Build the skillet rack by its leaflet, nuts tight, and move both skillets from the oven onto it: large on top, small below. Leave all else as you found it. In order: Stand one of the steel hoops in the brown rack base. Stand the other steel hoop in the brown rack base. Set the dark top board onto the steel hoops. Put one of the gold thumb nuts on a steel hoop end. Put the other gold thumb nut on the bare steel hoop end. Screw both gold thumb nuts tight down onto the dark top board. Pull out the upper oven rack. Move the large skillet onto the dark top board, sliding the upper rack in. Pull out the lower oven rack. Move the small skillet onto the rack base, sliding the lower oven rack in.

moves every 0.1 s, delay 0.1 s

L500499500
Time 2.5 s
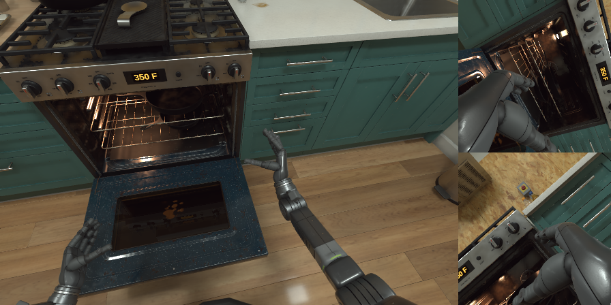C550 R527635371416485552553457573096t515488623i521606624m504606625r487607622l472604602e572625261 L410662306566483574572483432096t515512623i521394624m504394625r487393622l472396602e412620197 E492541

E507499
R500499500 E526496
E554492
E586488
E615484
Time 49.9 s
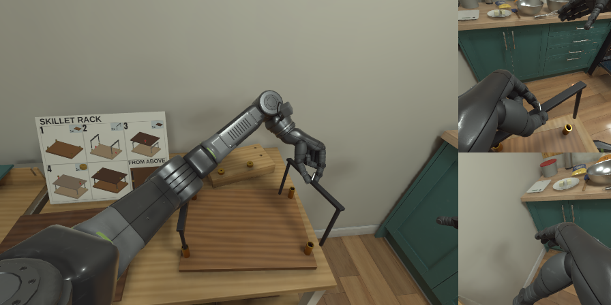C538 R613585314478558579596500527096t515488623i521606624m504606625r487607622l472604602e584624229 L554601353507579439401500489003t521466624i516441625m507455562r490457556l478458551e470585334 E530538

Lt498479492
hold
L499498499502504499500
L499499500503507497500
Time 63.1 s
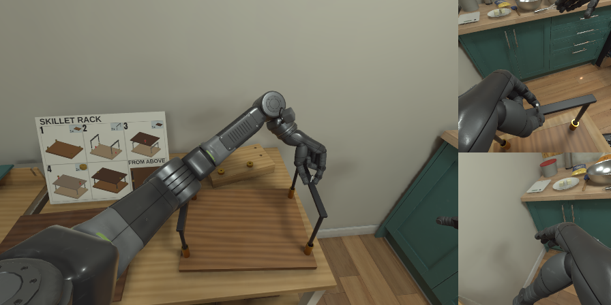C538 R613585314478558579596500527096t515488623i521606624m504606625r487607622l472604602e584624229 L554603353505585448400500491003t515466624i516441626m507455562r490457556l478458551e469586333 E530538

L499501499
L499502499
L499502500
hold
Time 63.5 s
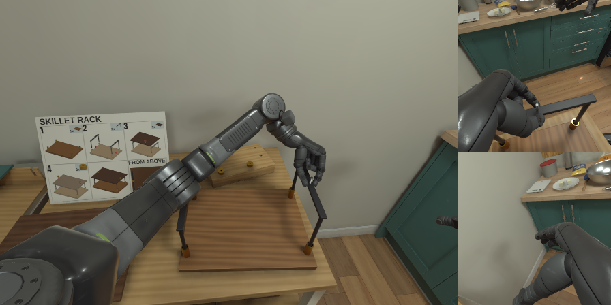C538 R613585314478558579596500527096t515488623i521606624m504606625r487607622l472604602e584624229 L554605353505585448400500491003t515466624i516441626m507455562r490457556l478458551e469587333 E530538

hold
hold
L500503498
L500509498
L499513499
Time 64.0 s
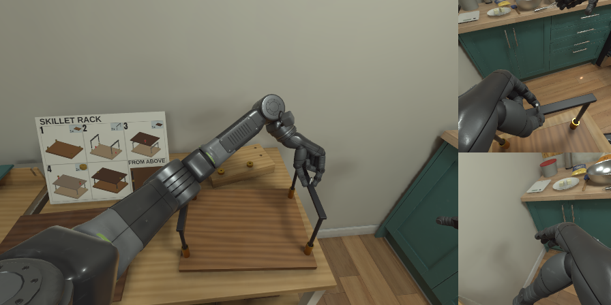C538 R613585314478558579596500527096t515488623i521606624m504606625r487607622l472604602e584624229 L554607353505585448400500491003t515466624i516441626m507455562r490457556l478458551e469588333 E530538

L499512500e497503499
L499511500
L499510500
L499507499t504479492
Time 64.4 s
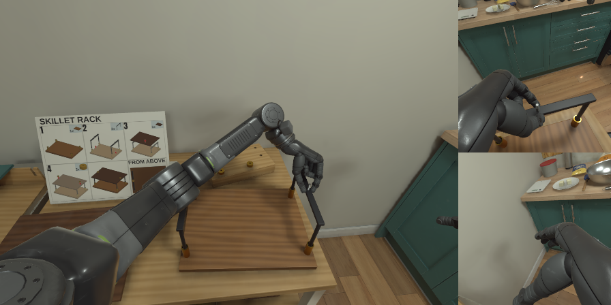C538 R613585314477558579596500527096t515488623i521606624m504606625r487607622l472604602e584624229 L554612353505585448400500491003t515466624i516441626m507455562r490457556l478458551e468589332 E530538

L499505499
hold
hold
L500499499
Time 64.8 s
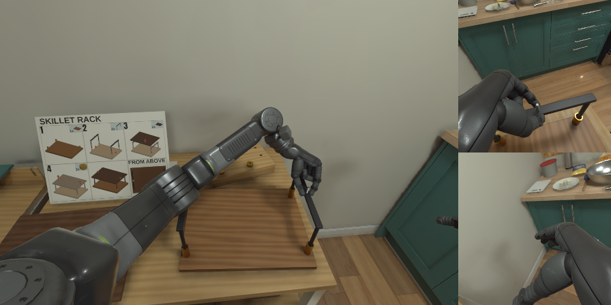C538 R613585314478558579596500527096t515488623i521606624m504606625r487607622l472604602e585624230 L554614354505585448400501491003t515466624i516441626m507455562r490457556l478458551e468590332 E530538

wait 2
Lt502489497i502512496
L499498499t499500500i500501500
Lt500501500i500499500
L499497499t500501500i500498500
L499496499t501501500i500498500
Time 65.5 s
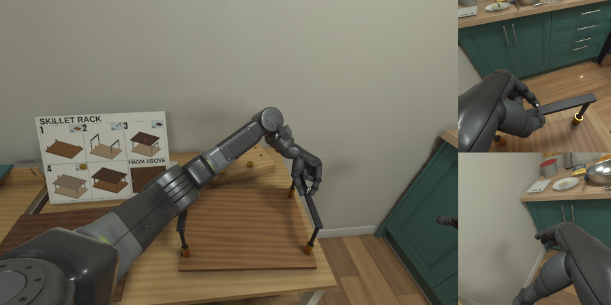C538 R613585314478558579596500527096t515488623i521606624m504606625r487607622l472604602e585624230 L554613354505585448400500491007t515468625i516439626m507455562r490457556l478458551e469590332 E530538

L499494499t501502500i500498500
L499484499t500508500i499492500m500501504r500502503l500501503
L498473500500498500500t499513500i499487500r500501503
L492468502498491499500m500501508r500502506l501502506
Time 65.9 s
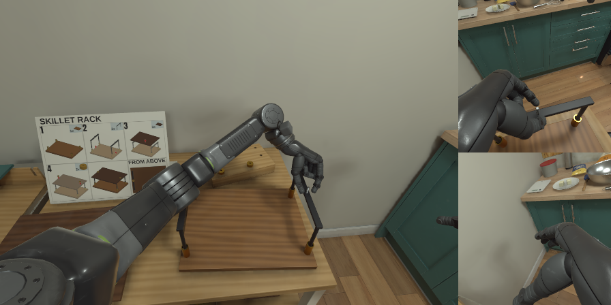C538 R613585314478558579596500527096t515488623i521606624m504606625r487607622l472604602e584624230 L554608354506585448400500490016t515475625i515432626m507456565r490458558l478459553e468588333 E530538

L484470505496483498500r500500504l500501503
L476479507495476497500t500502500m499500506l500500503
L474486508495473496500m499500504r500500502l500500502
L473491508494472496500r500500502
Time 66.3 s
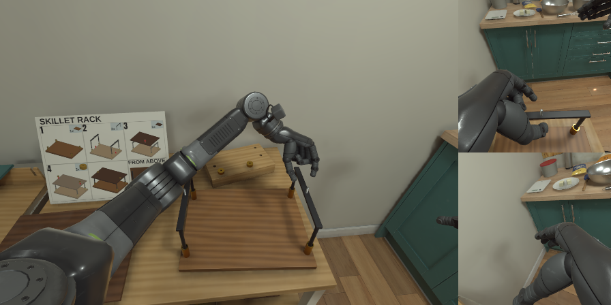C538 R613585314477558579596500527096t515488623i521606624m504606625r487607622l472604602e585624230 L546598357528581448410503456026t515481625i515425626m506456573r490459563l478460557e454592332 E530538

L474491508494472496500r500500502
L474491507494472496500m500500501r500500502l501500501
L474491507495471495500l501500501
L474491507495471495500
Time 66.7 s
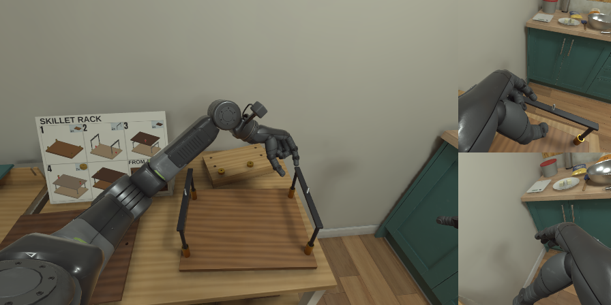C538 R613585314477558579596500527096t515488623i521606624m504606625r487607622l472604602e585624230 L536595361552575459435504424026t515481625i515424626m506456574r490459565l478460559e437597327 E530538

L475490506495472494500r500501501
L475490506496472494500l500501501
L475491505497471494500
L476491505497471494500
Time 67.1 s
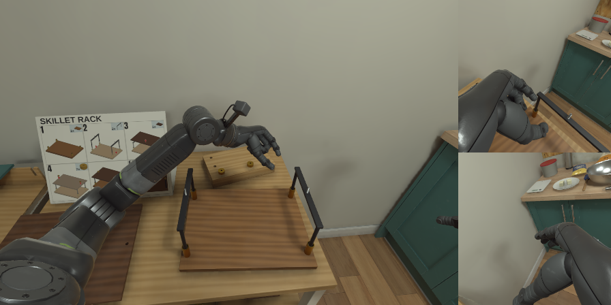C538 R613585314478558579596500527096t515488623i521606624m504606625r487607622l472604602e585624230 L528591364569569477466503406026t515481625i515424626m506456574r490460566l478461560e425599321 E530538

L476491505498471493500
L477491505498472493500
L477491505498472493500
L480492505498474494500
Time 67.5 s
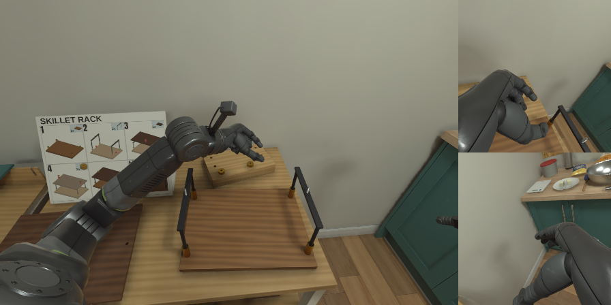C538 R613585314478558579596500527096t515488623i521606624m504606625r487607622l472604602e585624230 L518587368579561506506502400026t515481625i515424626m506456574r490460566l478461560e421604315 E530538

L483493504499477495500
L490495502499486497500e505504498
hold
L500499500500499500500
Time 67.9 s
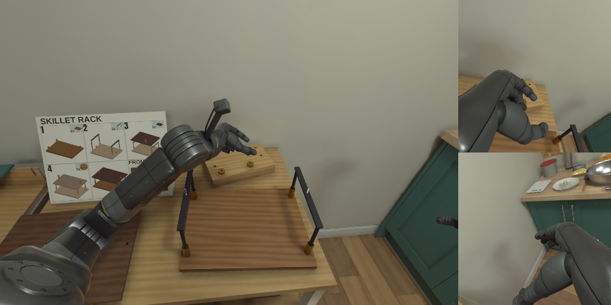C538 R613585314478558579596500527096t515488623i521606624m504606625r487607622l472604602e585624230 L513586370579557522527500404026t515481625i515424626m506456574r490460566l478461560e423606314 E530538

hold
hold
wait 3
L502500500
hold
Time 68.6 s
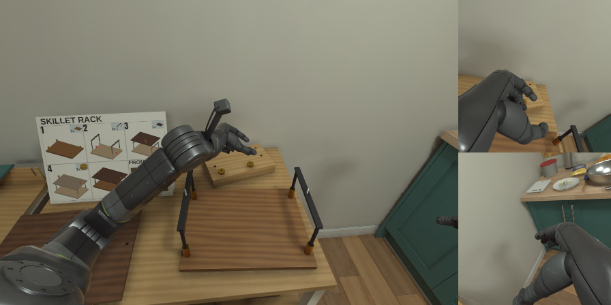C538 R613585314478558579596500527096t515488623i521606624m504606625r487607622l472604602e585624230 L514586370579557523527500404026t515481625i515424626m506456574r490460566l478461560e423607314 E530538

hold
hold
E497501
E481511
E455527
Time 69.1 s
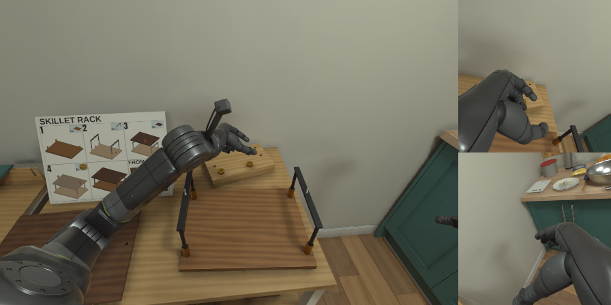C539 R612585316476558578596500529096t515488623i521606624m504606625r487607622l472604602e585624231 L511586370579557524529500404026t515481625i515424626m506456574r490460566l478461560e422607312 E529539

E432541
E425545
E442535
hold
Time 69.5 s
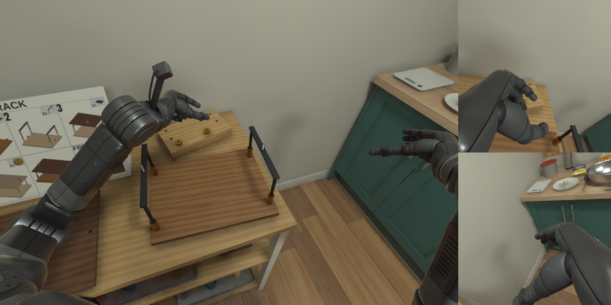C549 R581581348454558568583500556096t515488623i521606624m504606625r487607622l472604602e580620258 L469582369568557546556500417026t515481625i515424626m506456574r490460566l478461560e401603288 E511549

hold
hold
hold
hold
hold
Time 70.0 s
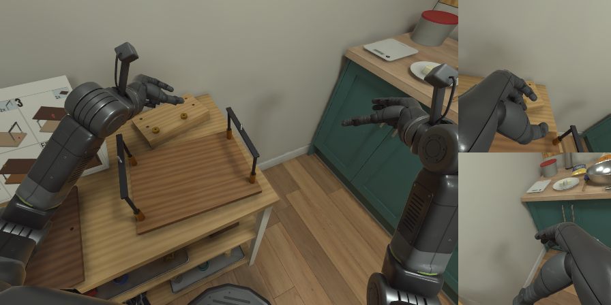C550 R578581350452558566581500558096t515488623i521606624m504606625r487607622l472604602e580620261 L465582369567557548558500419026t515481625i515424626m506456574r490460566l478461560e399603285 E510550

hold
B495503506
B484509518
L499498497500500500500 B470517533
B459523545
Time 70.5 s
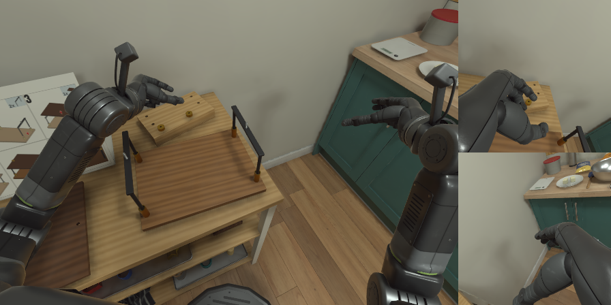C550 R577582349452558566581501559096t515488623i521606624m504606625r487607622l472604602e577620258 L464582368566558548558500419026t515481625i515424626m506456574r490460566l478461560e397603282 E510550

B453527552
B452527553
B457524548
B468518537
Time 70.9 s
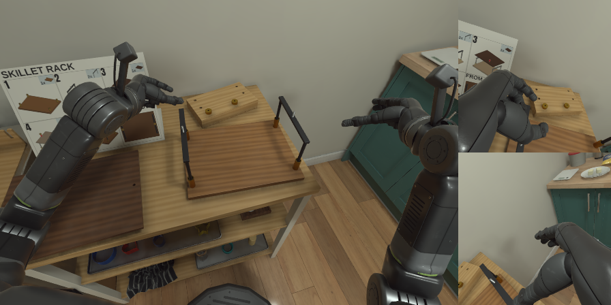C550 R578580350452558567581499558096t515488623i521606624m504606625r487607622l472604602e583620263 L466582369567557548558500419026t515481625i515424626m506456574r490460566l478461560e403603290 E510550

B482511521
B495506509
B502513509
B505527519
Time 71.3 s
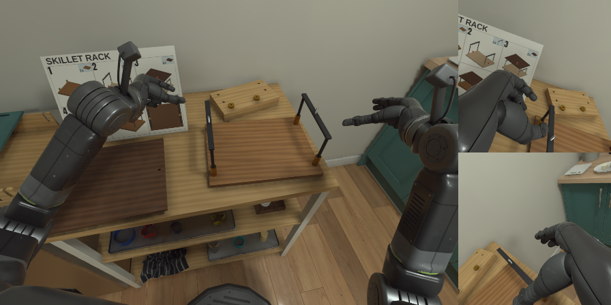C550 R578581351452557566581501558096t515488623i521606624m504606625r487607622l472604602e578620262 L465582369566558548558500419026t515481625i515424626m506456574r490460566l478461560e398603287 E510550

B505540529
B505546533
B504545532
B503535525
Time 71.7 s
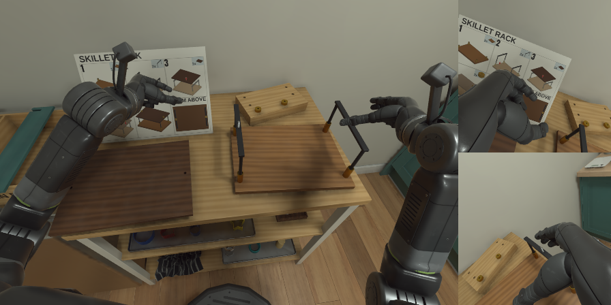C550 R577580350452558566581500559096t515488623i521606624m504606625r487607622l472604602e581620261 L465582369567557548559500419026t515481625i515424626m506456574r490460566l478461560e400602284 E510550

B501519514
hold
hold
hold
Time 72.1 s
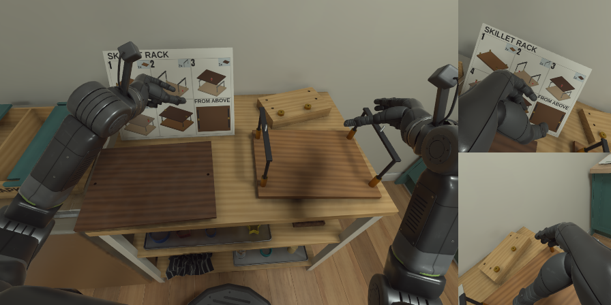C550 R579581350452557566581500558096t515488623i521606624m504606625r487607622l472604602e580620260 L467582368567557548558500419026t515481625i515424626m506456574r490460566l478461560e400603286 E510550

hold
hold
hold
hold
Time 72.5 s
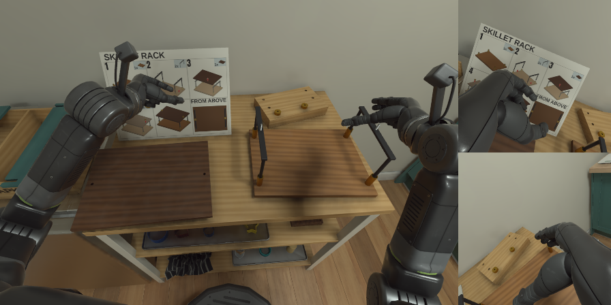C550 R578581350452558566581500558096t515488623i521606624m504606625r487607622l472604602e580620261 L465582369567557548558500419026t515481625i515424626m506456574r490460566l478461560e400603285 E510550

hold
hold
Lt505498500i500498500m500500501
Lt528486498i501485499m499498517r500501505l501500501
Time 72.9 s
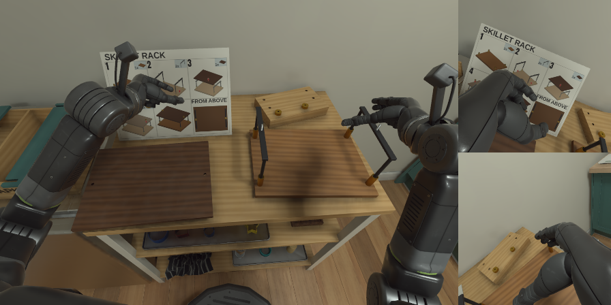C550 R578581350452558566581500558096t515488623i521606624m504606625r487607622l472604602e579620261 L465582369567557548558500419026t515481625i515424626m506456574r490460566l478461560e399603285 E510550

Lt549464486i503455489m498474544r499491534l500500514
Lt549444469i508442477m498422545r494449554l492477541
Lt523434456i509450473m499394511r493406533l482437538
Lt496445460i509474481r494404499l480422515
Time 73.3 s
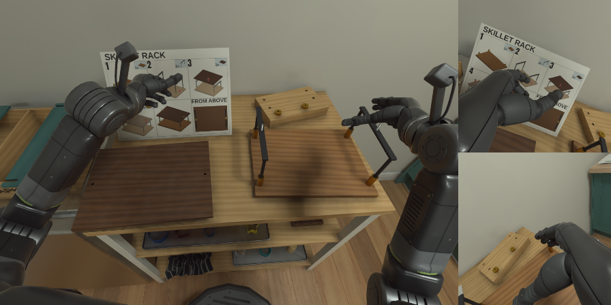C550 R578581350452558566581500558096t515488623i521606624m504606625r487607622l472604602e580620261 L465582369567557548558500419038t572419590i523363603m504370619r484395620l467425605e399603285 E510550

Lt485467476i505489490m501459478r497439478l484439488
Lt489488492i502496496m501489490l496475486
Lt492496499i501498498r500495494l501491493
Rt505503501i500503499 Lt496498500r500498497l502495496
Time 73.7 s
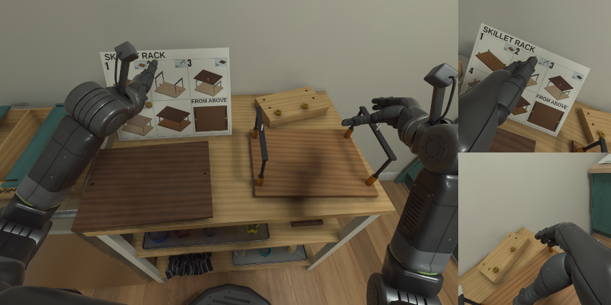C550 R578581350452558566581500558096t515488623i521606624m504606625r487607622l472604602e580620261 L465582369567557548558500419030t557397575i527357597m505347603r483356599l459380589e399603285 E510550

Rt534524502i501513494m500508499r500503499 Lm500499499r500500499l501495495
Rt557554489i503522488m500522495r499512496l498504497 Lr500501500
Rt554581469i505532477m500536486r497525488l494507495 Lt501500500l500498497
Rt518590453i505526479m500533483r496528483l491513489 Lr500497496
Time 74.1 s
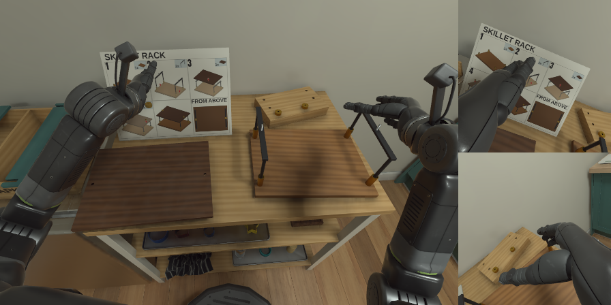C550 R578581350452558566581500558069t578549607i525631610m504635617r486624615l469607601e580620261 L465582369567557548558500419030t556396574i527357597m505346602r483360604l461379588e399603285 E510550

Rt487569460l490516486
Ri501506493m501510491r498510492l493512489
Rt484514493i500504496m501507493r499508492 Lt499500500
Rt492505498r499507493l499503497
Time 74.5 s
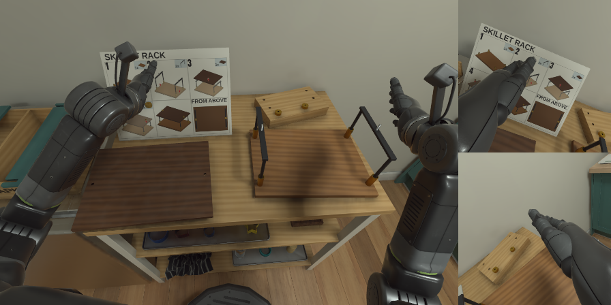C550 R578581350452558566581500558028t560602575i526639602m504650605r483640603l461620589e580620261 L465582369567557548558500419030t556396574i527357597m505346602r483358602l461380589e399603285 E510550

R493500499500499501500l500500499e503499499 L496500497500500499500
R480501498499499504500i500503496e505499499 L490503494499499497500
R465502497497498506500e505498501 L482507489497498494500
R453503497496497508500i501504495l499504495e501497505 L475510486496497492500
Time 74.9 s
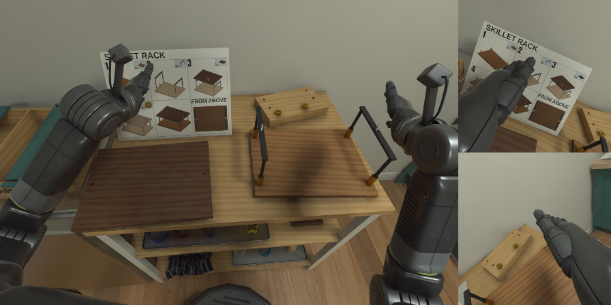C550 R567582349448556564580506560028t556604574i526641600m505653602r483645597l461618591e581620261 L460584366569555548560494420030t556396574i527357597m505346602r483358602l461380589e396603281 E510550

R446503497496496509500t501499500i501504496e499496508 L470512483496497490500
R445504496496496510500e498496509 L468513482496497490500
R446504496496496510500t499500500i500502498e495496511 L468512482495497490500
R446504497496495510500t499500500i500499501e497494513 L469512482495497490500
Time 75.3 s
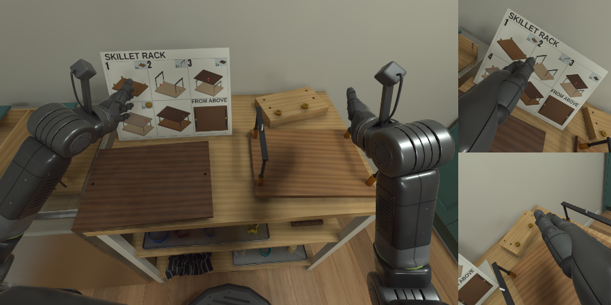C550 R547583348438553559576519563031t556603574i527645595m505653602r483645597l461620588e580618265 L449588360574548548561482423030t556396574i527357597m505346602r483358602l461380589e388603264 E510550

R446505497495495510500e501491515 L469513482495497490500r499497496
R447505497495496509500i500500499e504488517 L469513482495496490500
R446505497495496510500t501500500i500501498e503486519 L468513482495496490500
R446506498495495510500e501486520 L469513482495497490500
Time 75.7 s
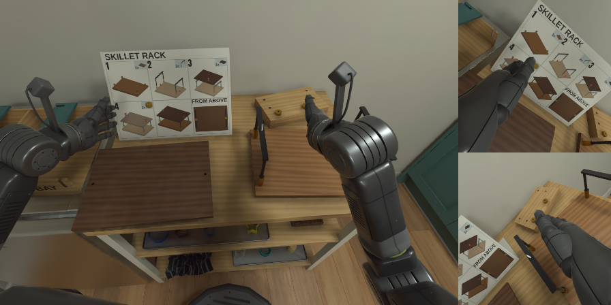C550 R521586347427546550567535565029t556604574i527642599m505653602r482645597l461621588e581614271 L434595351578539548561466428030t556396574i527357597m505346602r483358602l461380588e386604247 E510550

R447509498494495511500i500502497e499486520 L469514482494497490500
R447512499493495511500e497485520 L469514482494497490500
R449516501491494512500i500503497e495487518 L469513482494497490500e508503470
R451520502489494513500e485495512 L469513482495497490500e509503473
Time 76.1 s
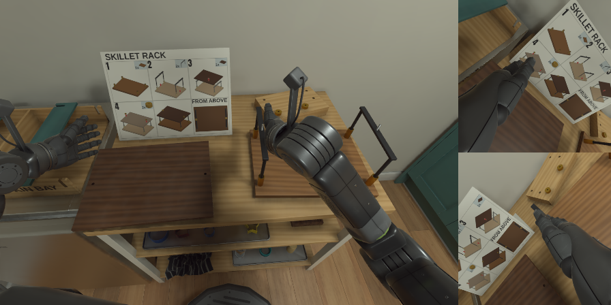C550 R499591346417539540556552565029t556604574i526642599m505653602r482645597l461621588e579608279 L421600344581532549558452434030t556396574i527357597m505346602r482358602l461379588e388604233 E510550

R453526504487493513500i500503497e476505504 L470513483495497490500
R454530505485492514500i500502497e471510498 L470513483495497491500
R460530505485492513500e473509497 L474511485495497492500
R468526505488494511500e478507497 L480509488496497493500
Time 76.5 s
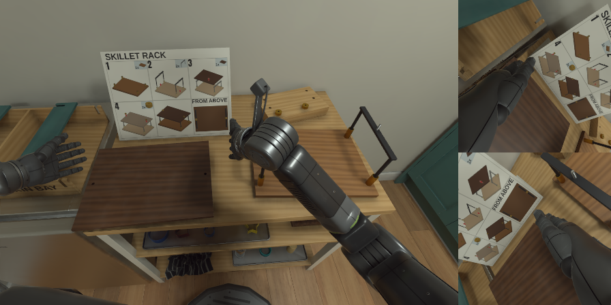C550 R481602347407530524538573557029t556604574i526643598m505653602r482645597l461621588e570611280 L410605337583524551554441440030t556396574i527357597m505346602r482358602l461379588e391605224 E510550

R479517504492496508500i501501498 L488505493497498496500
R491507502i501501498 L495502497
hold
R502500501
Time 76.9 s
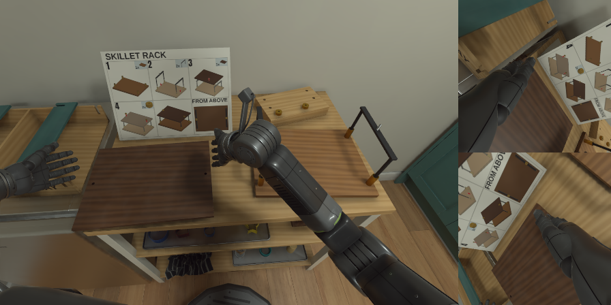C550 R476605348406526520533577555028t556604574i527641600m505653602r482645597l461621588e566612279 L407606336583523551553438442030t556396574i527357597m505346602r482358602l461379588e392604222 E510550

hold
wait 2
R502499500499500500500
L501498501
R502498501500500500500
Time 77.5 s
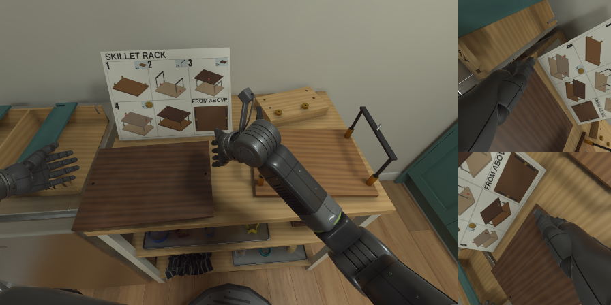C550 R477605348406526520533577554028t556604574i527641600m505653602r482645597l461621588e566612279 L407606336583523551553438442030t556396574i527357597m505346602r482358602l461379588e392604222 E510550

L501499501
hold
hold
R501509500 L503509501500500505500l499498497
R501519500 L505518501500500510500
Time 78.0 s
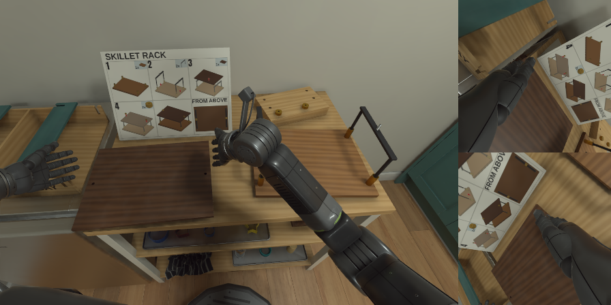C550 R477605348406526520533577554028t556604574i527641600m505653602r483645597l461621588e566612279 L407606336582524551554439442030t556396574i527357597m505346602r482358602l461379588e392605222 E510550

R501524500 L505524500499501511500
R501523501 L504524500499500508500
R501523501 L502525500r500497496l500498497
R501523500 L502526501500500501500
